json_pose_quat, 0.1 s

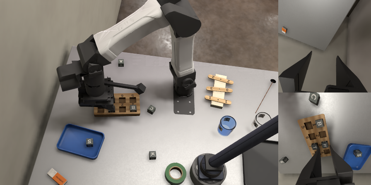R 297 -196 52, 0 -1 -100, -8 100 -1, 30. L 319 329 129, 57 -15 -81, 1 98 -18, 75. Camera 217 345 973, 0 -54 -84, -100 -4 3
{"right": {"position": [0.297, -0.196, 0.052], "rotation": [0.001, 0.042, -0.999, 0.006], "gripper": 0.030}, "left": {"position": [0.319, 0.329, 0.129], "rotation": [0.299, -0.020, 0.950, -0.087], "gripper": 0.075}}

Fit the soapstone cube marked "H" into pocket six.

{"right": {"position": [0.299, -0.196, 0.048], "rotation": [0.003, 0.041, -0.999, 0.006]}}
